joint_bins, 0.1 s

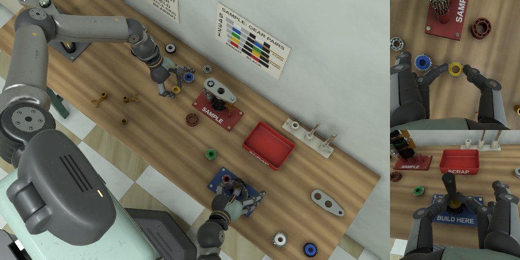R joints 30 48 -100 119 47 -45 129, 449 -93 92, 77 29 -58, 34 -94 -1, 9, tips 0 -16 145, 23 78 145, 0 10 146, -23 78 145. L joints 61 61 -93 84 -42 10 130, 527 316 47, 16 -44 -88, -94 -34 0, 26, tips 0 24 145, 23 -87 141, 0 -20 147, -23 -87 141. Torso joints 875. Base. Camera 154 -229 1448, 22 26 -94, 76 -65 0

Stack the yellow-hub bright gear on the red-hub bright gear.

128 128 128 128 128 128 128 0 128 128 128 128 128 128 128 128 128 128 128 128 128 128 128 128 128 128 128 22 128 125 127 128 130 129 128 132 126 128 130 129 128 128 128 128
